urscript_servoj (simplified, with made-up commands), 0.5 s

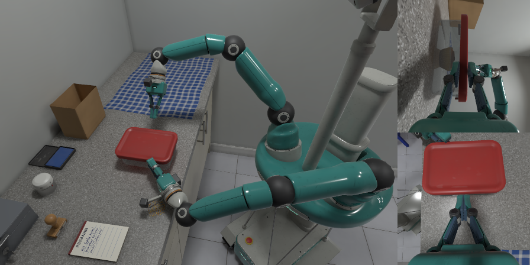R joints 37 23 70 23 72 89, 521 -456 137, 43 43 -79, 71 -71 0, 0. L joints -21 88 34 87 63 -25, 622 -285 66, 2 -100 7, 6 7 100, 16. Torso joints 505. Camera 809 305 759, -41 -62 -67, -83 56 0
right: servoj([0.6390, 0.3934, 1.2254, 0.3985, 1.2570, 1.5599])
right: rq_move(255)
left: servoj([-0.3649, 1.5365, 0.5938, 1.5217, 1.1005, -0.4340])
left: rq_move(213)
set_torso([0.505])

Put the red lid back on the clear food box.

right: rq_move(254)
left: servoj([-0.3846, 1.4894, 0.6708, 1.5041, 1.0613, -0.4839])
left: rq_move(255)
